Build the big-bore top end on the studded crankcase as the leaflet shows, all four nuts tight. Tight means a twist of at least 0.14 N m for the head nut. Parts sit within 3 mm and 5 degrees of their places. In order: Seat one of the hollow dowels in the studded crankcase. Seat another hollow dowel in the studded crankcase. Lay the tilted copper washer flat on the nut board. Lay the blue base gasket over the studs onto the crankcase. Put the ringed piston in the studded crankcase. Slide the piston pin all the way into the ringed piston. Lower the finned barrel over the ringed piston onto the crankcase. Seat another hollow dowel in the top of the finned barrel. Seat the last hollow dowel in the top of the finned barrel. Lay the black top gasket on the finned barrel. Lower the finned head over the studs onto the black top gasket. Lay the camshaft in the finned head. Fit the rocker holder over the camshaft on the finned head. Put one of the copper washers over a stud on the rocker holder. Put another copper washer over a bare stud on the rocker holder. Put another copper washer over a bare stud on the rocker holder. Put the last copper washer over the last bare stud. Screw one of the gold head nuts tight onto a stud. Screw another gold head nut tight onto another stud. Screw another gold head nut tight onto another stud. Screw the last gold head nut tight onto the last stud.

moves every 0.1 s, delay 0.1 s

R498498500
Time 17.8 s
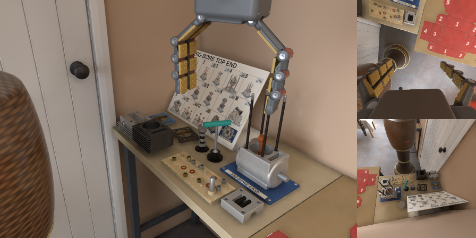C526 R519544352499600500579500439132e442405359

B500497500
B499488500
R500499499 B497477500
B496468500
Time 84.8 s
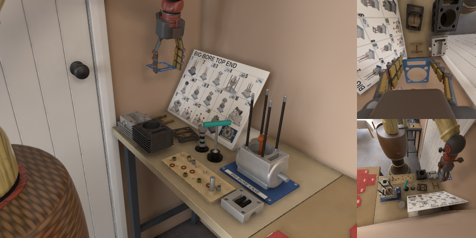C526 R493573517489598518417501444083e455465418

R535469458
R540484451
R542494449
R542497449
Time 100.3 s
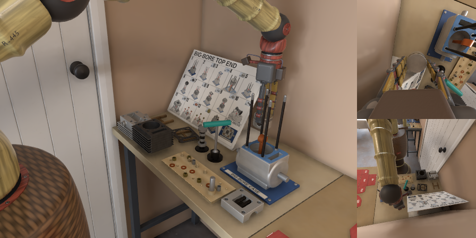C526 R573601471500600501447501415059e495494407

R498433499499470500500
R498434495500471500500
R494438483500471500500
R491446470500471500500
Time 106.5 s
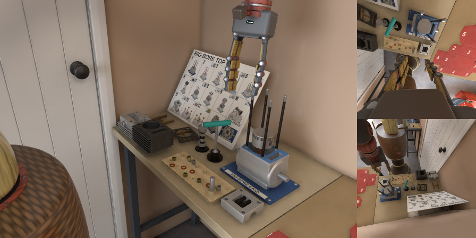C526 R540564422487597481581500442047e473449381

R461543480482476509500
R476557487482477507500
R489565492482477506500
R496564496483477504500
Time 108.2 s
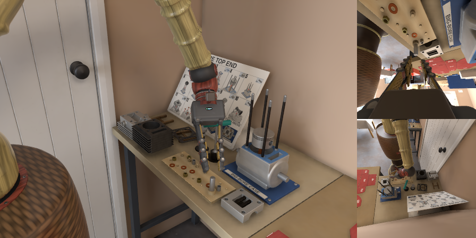C526 R526616414507571429600500509027e478485413

hold
R499506498
R499513498
R499516498
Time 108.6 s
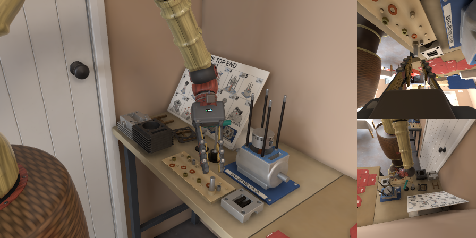C526 R526619414507571430600500509027e478486414

R499514499
R499513499
R499512499500499500481
R499507499
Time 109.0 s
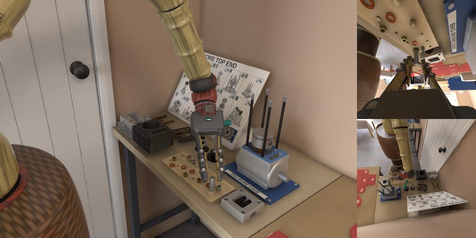C526 R525625414507570429600500509027e479491415

R500501499
R500498499
hold
hold
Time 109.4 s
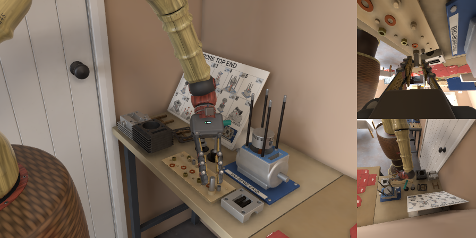C526 R526627414507570429600500510027e480493416

hold
hold
hold
hold
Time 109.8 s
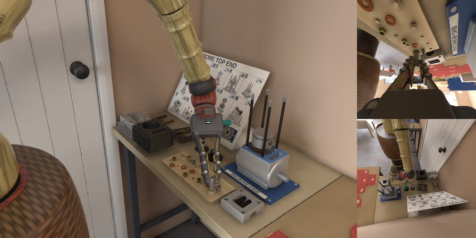C526 R525627414507570429600500510014e480493416

R499487499
R499475499502500500500
R500460500507498501500
R500450499513496502500
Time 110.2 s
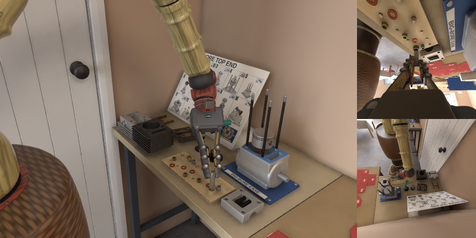C526 R525620414507572431599500510014e478488414

R500441500519494503500
R500438500522493504500
R504437500523492505500
R510439500522492506500
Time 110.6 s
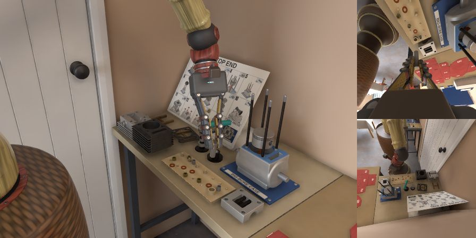C526 R526592414510591460598499522014e466453391

R524446499522493507500
R539455498522493508500
R552471497523492508500
R560485495523492508500
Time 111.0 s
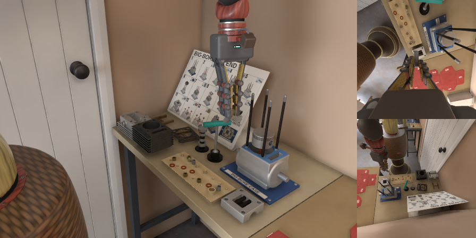C526 R537574414503599489595501532014e464443376

R562495494522492508500
R561500494522492508500
R556510496521493509500
R550519498521493509500
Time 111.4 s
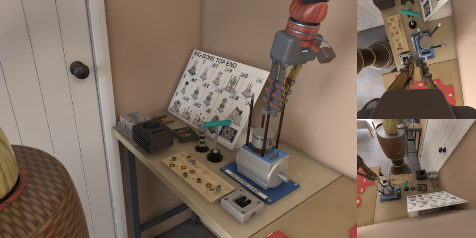C526 R564572412488597521590501543014e482451368

R536534501520493509500
R522547504520493510500
R508553506520493511500
R498553507518494511500
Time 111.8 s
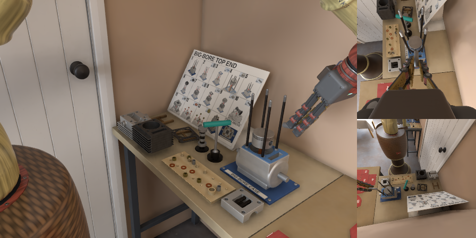C526 R579589413470584546585501553014e506476362

R494544506513496508500
R493533505508497504500
R495517502
R496506500501500501500
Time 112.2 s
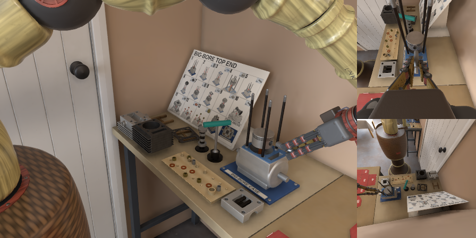C526 R578607415459571557581500558014e518500360

hold
hold
hold
hold
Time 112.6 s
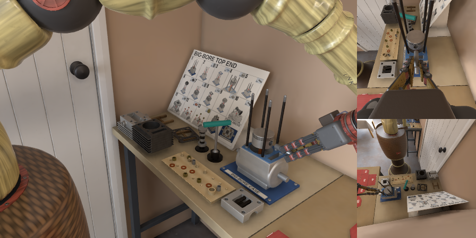C526 R578607415459571557581500558014e518501360

hold
R497497501
hold
hold
hold
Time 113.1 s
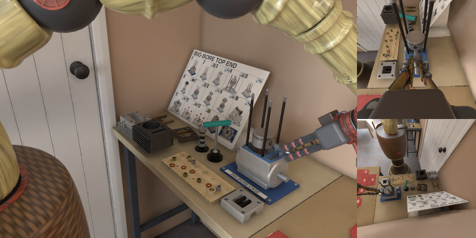C526 R577607416459571557581500558014e518500360

R496498503
R493497506
R492497506499500500500
R494498505
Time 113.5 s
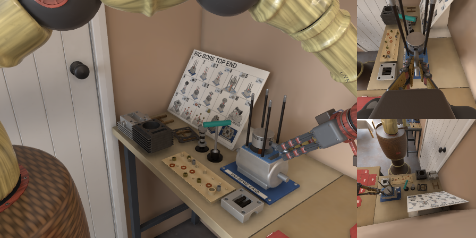C526 R576607417459571557581501558014e518500361

R495498505
R495498505
hold
R497498501
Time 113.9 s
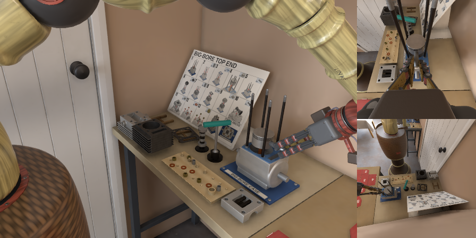C526 R574607419458571557581501558014e517498363

hold
hold
R496498503
R494498506
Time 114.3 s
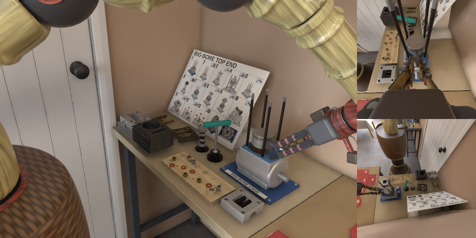C526 R574607420458571557581501558014e517498363

R493498508
R493498507
R495498504
hold
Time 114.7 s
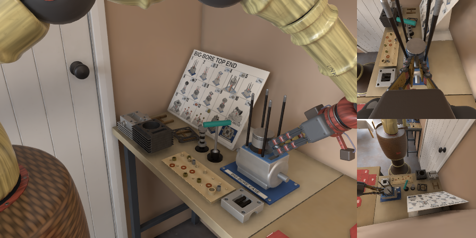C526 R572607423458571557581501558014e516497364

hold
R498498499500500500510
R498498499500500499507
hold
R499498500
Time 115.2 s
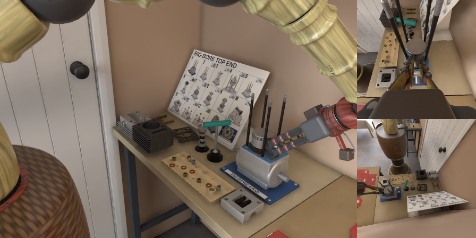C526 R572607423459571557581501558014e515497364

hold
hold
R499498499
R502498494
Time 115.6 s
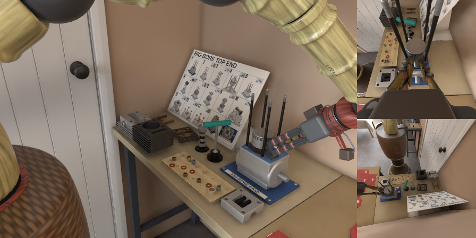C526 R572607423459571557581501558021e515497364

R506498488
R510498484
R513500484
R512504492
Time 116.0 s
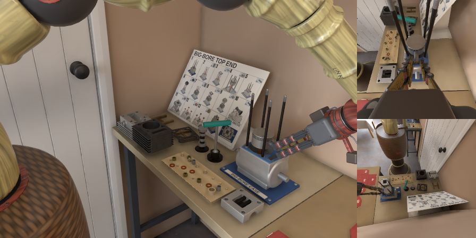C526 R575607418459571557581500558021e517498362

R509507500
R504504502500500500500
R500500501
hold
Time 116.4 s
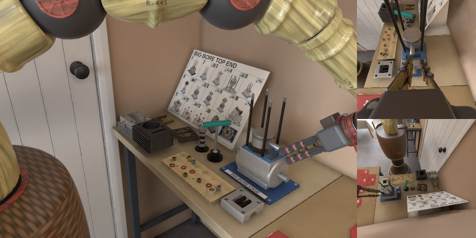C526 R580610417458571557581501558021e519505361

R498497499500500500489
hold
hold
hold
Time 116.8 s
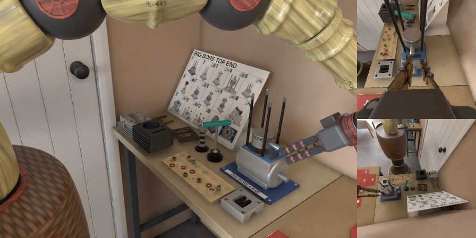C526 R580609417458571557581501558020e519505361

hold
hold
R498498500
R495498505
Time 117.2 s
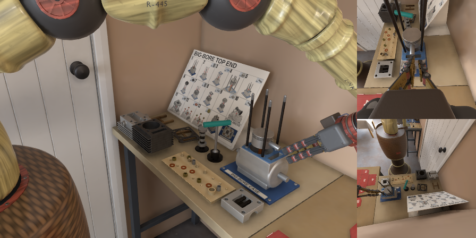C526 R580609417458571557581501558010e519505361

R491498509
R490498511
R490498511
R491498511
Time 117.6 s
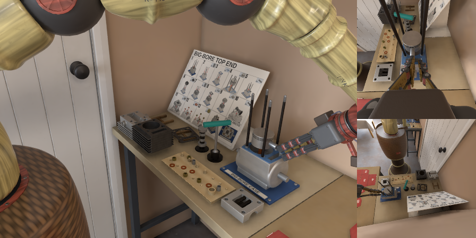C526 R577609421458571557581501558010e518503363

R492498509
R493498507
R494498506
hold
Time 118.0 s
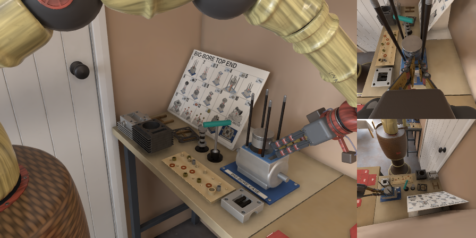C526 R574609424458571557581501558010e517501365

hold
R498498500
hold
R498496500500500500540
R499486498500500499540
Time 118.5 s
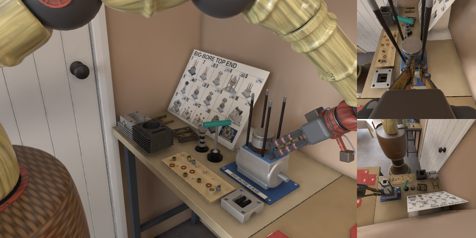C526 R574609425458571557581501558010e517501366

R501472497500500499540
R502454495498500498540
R502438495496500497540
R500434494494500496540
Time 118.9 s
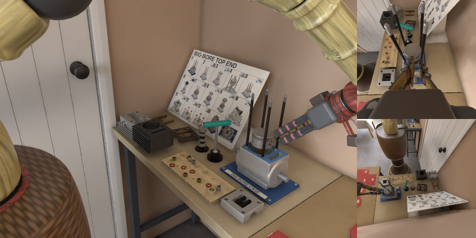C526 R575596423460573556581500558013e514493365

R499434496493499496540
R490435502493499496540
R477442510493500496540
R459458520493500495540
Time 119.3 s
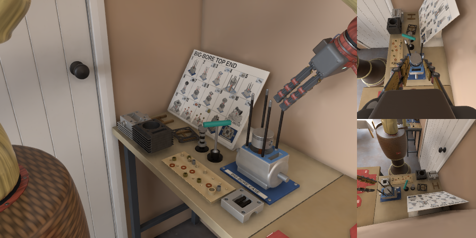C526 R573568423465581548581501558047e504473365

R447475528494499495540
R441488532494499496540
R442496533493500496540
R442499533493500496540
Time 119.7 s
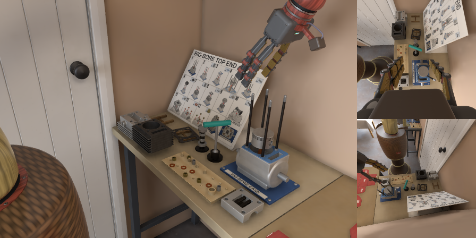C526 R547559438473588538581500558087e480451372

R441498533494499496532
R441498532494499496500
R441498533494500496500
R440499533493500496500
